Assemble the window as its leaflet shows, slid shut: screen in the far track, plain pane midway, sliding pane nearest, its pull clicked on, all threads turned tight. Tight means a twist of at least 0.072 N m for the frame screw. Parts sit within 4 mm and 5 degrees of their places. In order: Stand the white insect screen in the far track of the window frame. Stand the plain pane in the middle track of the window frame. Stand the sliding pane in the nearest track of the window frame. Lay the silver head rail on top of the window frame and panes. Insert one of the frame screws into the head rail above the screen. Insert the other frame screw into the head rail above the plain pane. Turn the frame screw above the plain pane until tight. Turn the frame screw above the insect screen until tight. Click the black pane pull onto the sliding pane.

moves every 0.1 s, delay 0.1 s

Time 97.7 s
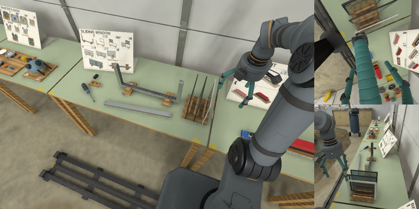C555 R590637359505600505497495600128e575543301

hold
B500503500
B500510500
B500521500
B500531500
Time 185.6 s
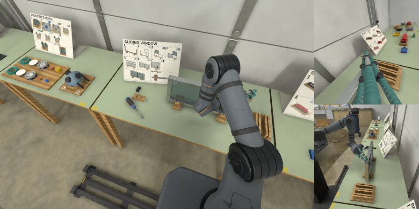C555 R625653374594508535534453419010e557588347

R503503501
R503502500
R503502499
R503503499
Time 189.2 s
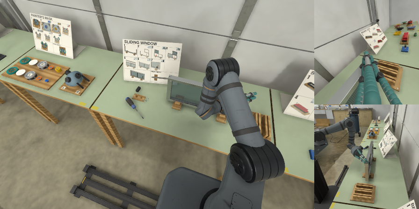C555 R627658373593507536535453419011e558593348

R500503501
hold
R500503501500500500500
hold
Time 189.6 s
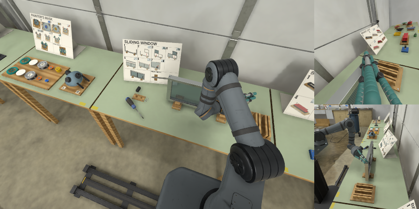C555 R627658373593506535534453419010e558594348

hold
R500502501
R500500501500500500500
hold
R500501500
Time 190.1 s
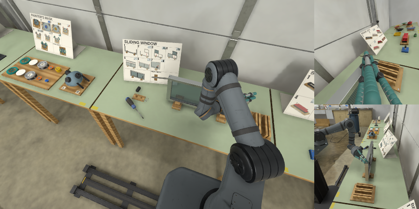C555 R626658373593505535534453418011e558594348

hold
hold
R500499500500500500510
R500498500500500500508
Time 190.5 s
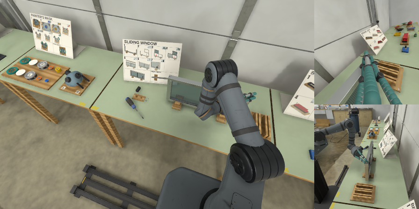C555 R626658373593505535534453418011e558595348

hold
R499499500500500501527
R492495498499499503500
R484490496498497507500
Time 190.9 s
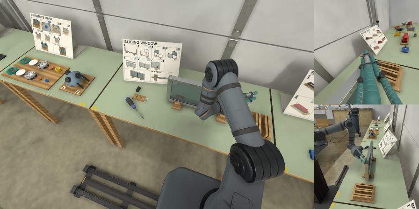C555 R626657372593507535534454418021e556592347

R485491496496494519500
R490495497494490530500e526422452
R495496496491489534500e546420431
R497496495489489534500e556433419
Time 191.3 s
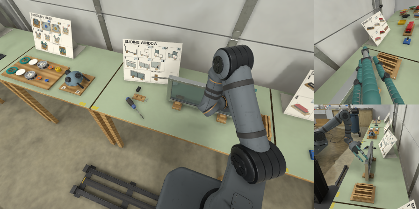C555 R621654371584532543554461425044e560571335

R496495497488489532500e554450423
R495494499488489529500e544466438
R496494501490491523500e528480461
R497495503494494515500e512490481
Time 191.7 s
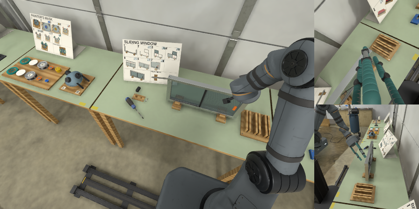C555 R618653370552573544578480441044e580548306

R498497502496496509500e504494493
R499499500497497507500
R501498500497498507500
R502497500497498506500
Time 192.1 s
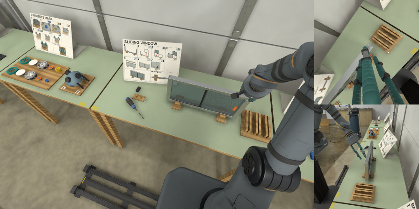C555 R617651370535584541585491448044e584545300

R500497501497497506500
R499498500496497508500
R499498499495497509500
R498500500497497506500
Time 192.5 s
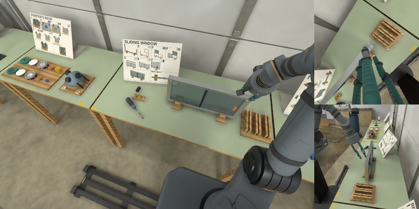C555 R617650370524589538587497451044e588545298

hold
R498501500
hold
hold
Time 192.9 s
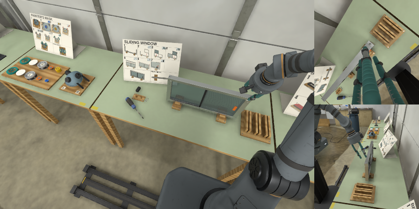C555 R617650370519591536588500453044e591546298

hold
hold
R500500499
hold
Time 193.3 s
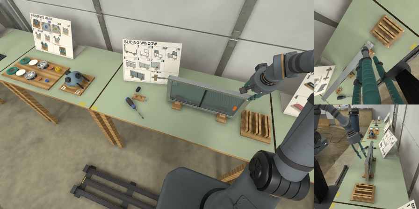C555 R616650370519591536588501453044e590546298

hold
hold
B500504500
B500513500
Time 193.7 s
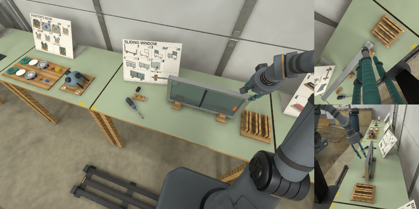C555 R617650370519591536588501453044e590546298

B499526500
B499539501
B500549501
B500556500
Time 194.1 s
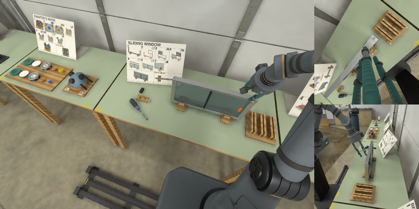C555 R616650370518591536588501453044e590546298

R500501501 B499560500
B499561501
B500559501
B500555501
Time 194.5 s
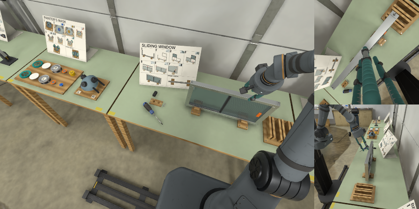C555 R617650370519591536588501453044e591546298

B499548500
B499538500
B500527500
B500514500
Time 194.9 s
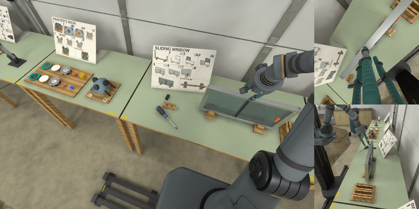C555 R617650370519591536588500453044e591546298

hold
hold
hold
hold
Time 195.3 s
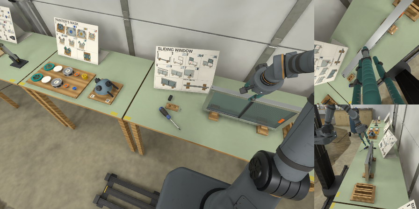C555 R617650370519591536588501453044e590546298

hold
hold
hold
hold
